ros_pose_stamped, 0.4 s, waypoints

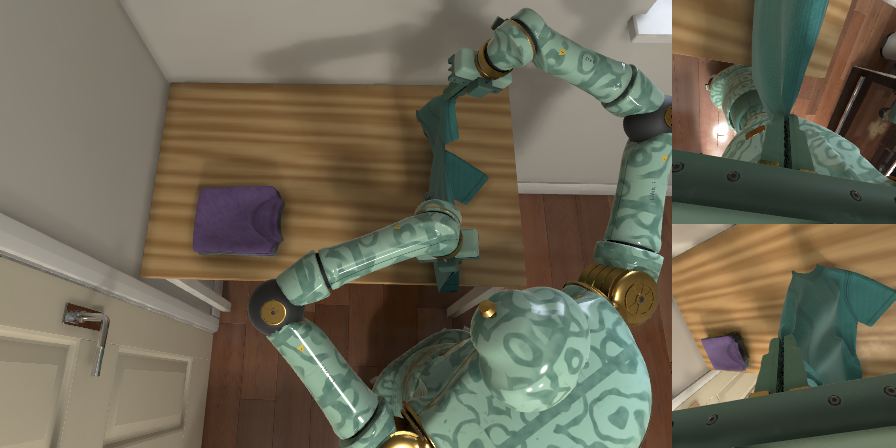R 578 -247 1147, 29 26 -92, -53 -76 -38, 3. L 305 -67 1064, -20 -28 -94, -54 -77 34, 3. Base. Camera 224 242 2015, 27 -15 -95, -55 -83 -3
right_pose: {position: {x: 0.5781, y: -0.2471, z: 1.1472}, orientation: {x: -0.932, y: 0.304, z: -0.098, w: 0.173}}
right_gripper: {position: 0.0031}
left_pose: {position: {x: 0.3050, y: -0.0670, z: 1.0643}, orientation: {x: 0.939, y: -0.298, z: -0.053, w: 0.166}}
left_gripper: {position: 0.0033}
base: {forward: 0.0000, left: 0.0000, turn_left: 0.000}

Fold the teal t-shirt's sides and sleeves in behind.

right_pose: {position: {x: 0.5780, y: -0.2472, z: 1.1474}, orientation: {x: -0.932, y: 0.304, z: -0.098, w: 0.173}}
right_gripper: {position: 0.0006}
left_pose: {position: {x: 0.3046, y: -0.0672, z: 1.0647}, orientation: {x: 0.939, y: -0.298, z: -0.053, w: 0.166}}
left_gripper: {position: 0.0015}
